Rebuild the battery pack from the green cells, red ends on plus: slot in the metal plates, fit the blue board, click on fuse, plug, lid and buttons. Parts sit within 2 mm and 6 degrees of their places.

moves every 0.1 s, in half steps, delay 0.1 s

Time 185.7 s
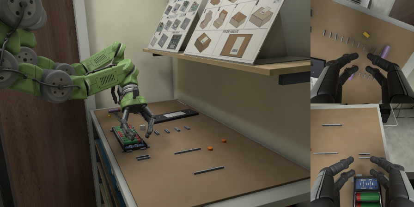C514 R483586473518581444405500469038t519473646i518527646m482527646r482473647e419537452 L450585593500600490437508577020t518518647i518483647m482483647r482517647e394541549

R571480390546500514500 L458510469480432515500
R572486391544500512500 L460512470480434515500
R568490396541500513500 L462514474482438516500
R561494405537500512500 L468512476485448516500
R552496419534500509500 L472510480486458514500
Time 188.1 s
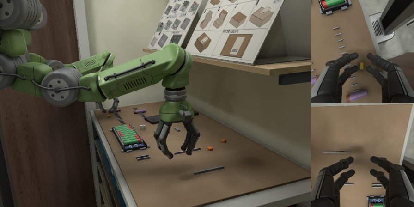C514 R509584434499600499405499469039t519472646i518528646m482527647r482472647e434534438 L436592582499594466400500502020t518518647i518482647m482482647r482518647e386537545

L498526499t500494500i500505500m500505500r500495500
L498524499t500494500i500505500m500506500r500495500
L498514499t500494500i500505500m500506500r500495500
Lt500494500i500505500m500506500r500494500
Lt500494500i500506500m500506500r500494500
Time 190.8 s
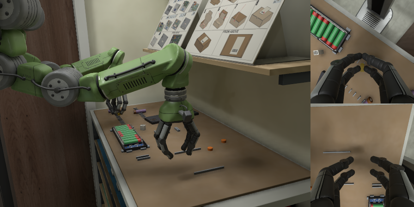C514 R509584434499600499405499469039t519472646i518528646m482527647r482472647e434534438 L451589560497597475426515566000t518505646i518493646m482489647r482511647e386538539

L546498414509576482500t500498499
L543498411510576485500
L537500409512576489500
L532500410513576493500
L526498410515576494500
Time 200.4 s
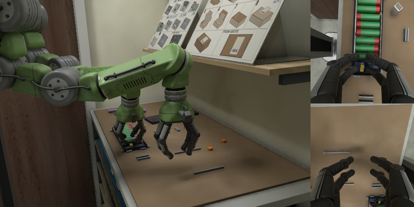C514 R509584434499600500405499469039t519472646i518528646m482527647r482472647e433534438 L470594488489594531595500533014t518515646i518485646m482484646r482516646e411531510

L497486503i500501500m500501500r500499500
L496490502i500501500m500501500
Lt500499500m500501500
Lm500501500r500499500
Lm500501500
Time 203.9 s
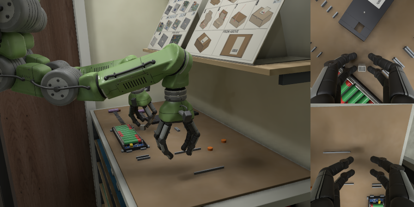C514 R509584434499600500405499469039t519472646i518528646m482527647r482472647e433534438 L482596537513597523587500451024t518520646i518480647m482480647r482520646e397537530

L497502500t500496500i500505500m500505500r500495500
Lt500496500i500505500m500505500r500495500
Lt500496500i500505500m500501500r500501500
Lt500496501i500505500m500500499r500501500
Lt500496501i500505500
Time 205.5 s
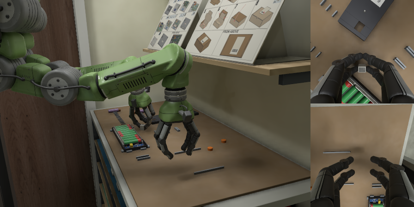C514 R509584434499600500405499469039t519472646i518528646m482527647r482472647e433534438 L482596537512597523587500451000t518507646i518495646m482484646r482516646e397537530

L497464487500506500500
L496460461499516502500
L496464432499530502500
L495474404499542502500
L493486387499550502500
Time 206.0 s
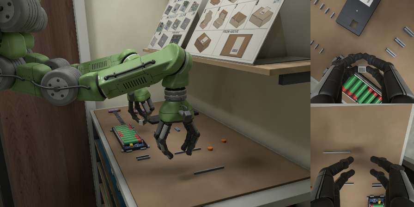C514 R509584434499600500405499469039t519472646i518528646m482527647r482472647e433534438 L482588529514597521581500442000t518507646i518495646m482484646r482516646e397534529

L494496377499554502500
L494502377498556499500
L493506387498552499500
L494508403498544499500
L495516429498530499500
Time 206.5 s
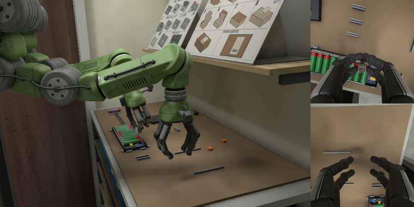C514 R509584434499600500405499469039t519472646i518528646m482527647r482472647e433534438 L481587501521597513550501414000t518507646i518495646m482484646r482516646e397534523

L497524459500518497500
L495522483498510499500
L498512496
L499506502
hold
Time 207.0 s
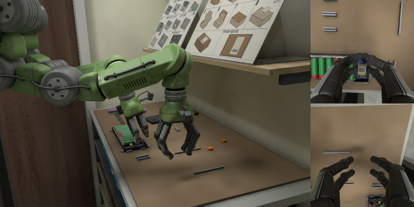C514 R509584434499600500405499469039t519472646i518528646m482527647r482472647e433534438 L481592488524597509532501405000t518507646i518495646m482484646r482516646e398536520

hold
hold
Lt500498499i500503499
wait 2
L500500500505502507500i500503498
L501504498510504516500
L504506495514504521500i500504498
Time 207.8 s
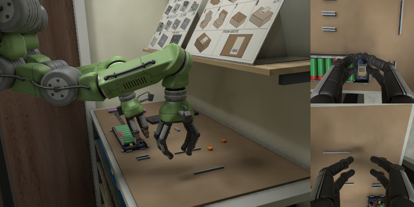C514 R509584434499600500405499469039t519472646i518528646m482527647r482472647e433534438 L481592488524597509532501405000t518507646i518494646m482484646r482516646e399535519

L503508497512502520500
L501506498508500512500
L497506500
L500502500
L503500500498500499500
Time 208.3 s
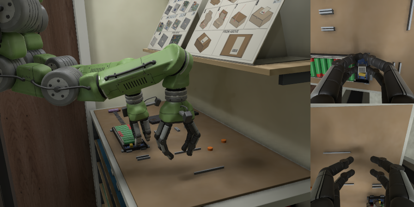C514 R510584433499600500405499469039t519472646i518528646m482527647r482472647e433534438 L482594487510598518529514405000t518507646i518494646m482484646r482516646e408532514

L502500501493500492500
L495500503490500484500
L489500507486500479500
L489500507486500479500
L491500505
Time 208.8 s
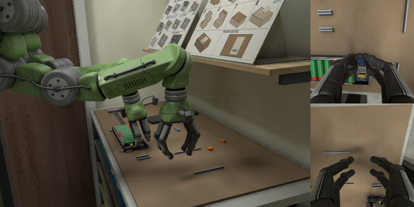C514 R509584433499600500405499469039t519472646i518528646m482527647r482472647e433534438 L482595487517598513529507405000t518507646i518494646m482483646r482516646e402535518

hold
L499500502498500499500
hold
hold
hold
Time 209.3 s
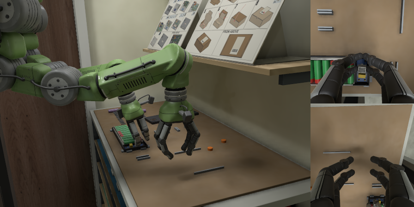C514 R509584433499600500405499469039t519472646i518528646m482527647r482472647e434534438 L481595488524597507530500405000t518507646i518494646m482483646r482516646e398537520

hold
Li500503499m500504499r500496499
Lt500503500i500497500m500501500r500499500
Lt500510500i500489500m500498500r500502500
Lt500512500i500486500m500496500r500504500
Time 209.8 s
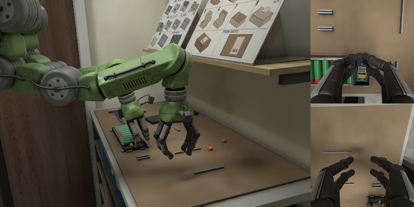C514 R509584434499600500405499469039t519472646i518528646m482527647r482472647e433534438 L481595488524597507530500405000t518508646i518494646m482483646r482516646e398537520

Li500488501r500504500
hold
L497498500r500501500
Li500499500
L497496500
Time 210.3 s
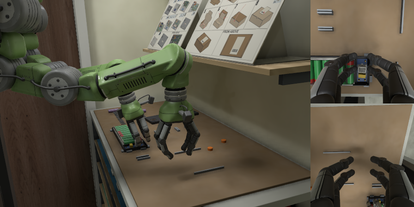C514 R509584434499600500405499469039t519472646i518528646m482527647r482472647e433534438 L481595488524597507530500405024t518520646i518480647m482480646r482521646e398537520

L497492500
L499484502
L499474502
L499472502
L499482502
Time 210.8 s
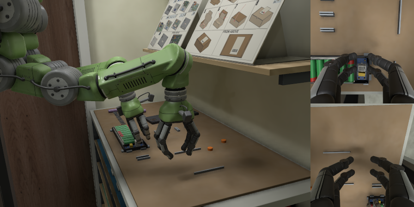C514 R509584434499600500405499469039t519472646i518528646m482527647r482472647e433534438 L481592488525597507530500404025t518520646i518479646m482480646r482521646e398536520

hold
hold
Lt500497500i500504500m500504500r500496500
Lt500496500i500505500r500495500
Lm500504500
Lt500496500i500505500m500504500r500495500
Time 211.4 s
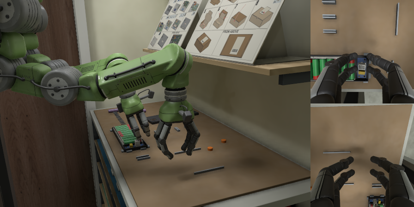C514 R509584434499600500405499469039t519472646i518528646m482527647r482472647e433534438 L481590488524597507530500405019t518518646i518482647m482482646r482518647e398535520

Lt500496500i500505500m500504500r500495500
Li500505500m500504500r500495500
Lt500496500i500505500m500504500r500495500
Li500505500m500504500r500495500
Lt500496500i500505500m500504500r500495500
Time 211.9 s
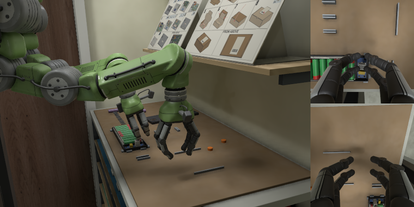C514 R509584434499600500405499469039t519472646i518528646m482527647r482472647e433534438 L481590488524597507530500405008t518513646i518488647m482487646r482512647e398535520

Lt500496500i500505500m500504500r500495500
Li500504500m500504500r500496500
Lt500496500m500504500
L496502502t500498499i500506498m500504498r500495498
L496514502t500490495i500516492m500514493r500484492
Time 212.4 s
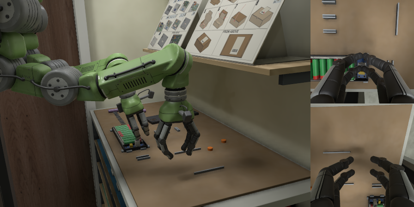C514 R509584434499600500405499469039t519472646i518528646m482527647r482472647e433534438 L481590488524597507530500405000t518507647i518494647m482492647r482506647e398535520

L497522500t500496499i500507497m500506498r500493497
L499524502t500497499e501500498
L497530503
L496538505m500505498r500495498
L496542505m500504499r500496498
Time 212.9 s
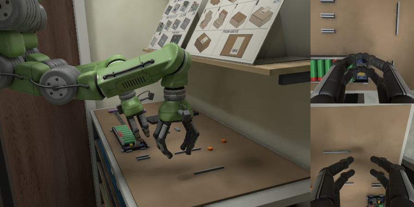C514 R509584434500600500405500469039t519472646i518528646m482527647r482472647e434533438 L481592487525597507530499404000t518507647i518495647m482493645r482504646e399535520

Lr500496499
L496538505t500497498m500505500
Li500505497r500497500
L496532505
L496520505t500497499i500505498m500504500
L496508505
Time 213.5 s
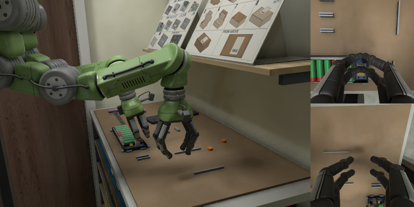C514 R509584434500600500405500469039t519472646i518528646m482527647r482472647e434533438 L481592487525597506529499404000t518508646i518495647m482492644r482504644e399535520

L495502503i500505498
L495500503t500498499i500504498m500503500r500498500
Lt500502499i500498499m500498501r500503501
L496500502t500507500i500491500m500492501r500510501
Lt500509500i500488500m500490501r500513501
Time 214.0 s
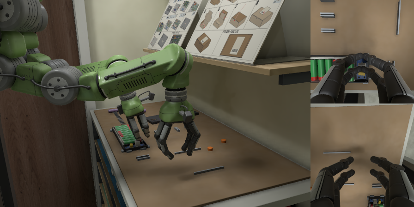C514 R510584433499600500405499469039t519472646i518528646m482527647r482472647e434533438 L481592487524597507530500404000t518508646i518495646m482492645r482505645e398535520

Li500491501m500491502r500513502
Lt500503500
L499498502m500499500r500507502
L497492503
L497488503t500499501m500501500
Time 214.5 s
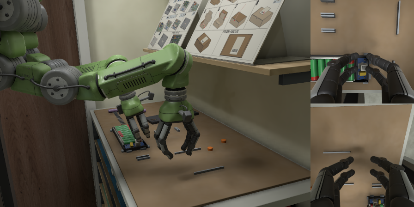C514 R509584434499600500405499469039t519472646i518528646m482527647r482472647e433533438 L481591487524597507530500404017t518517646i518484647m482482647r482516646e398535520

Lt500499500r500498500
Lt500499500m500501500
Li500501500r500496500
Lm500501500
L499498502
